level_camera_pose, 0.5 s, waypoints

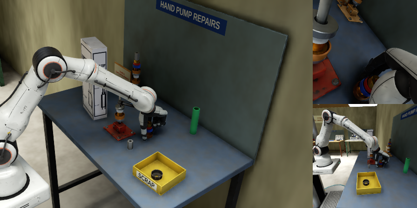R 26 960 1382, 0 100 0, 34 0 94, 48, tips 22 30 177, 34 100 178, 8 99 178, -14 57 94, -31 55 85. Camera 981, 3 50 86, 100 -7 0
R506740595500600500534500594048t500500500i500500500m500500500r500500500l500500500

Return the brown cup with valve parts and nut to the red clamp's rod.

R507740596500600500534500594038t500508500i500493500m501497500r500500499l501500499
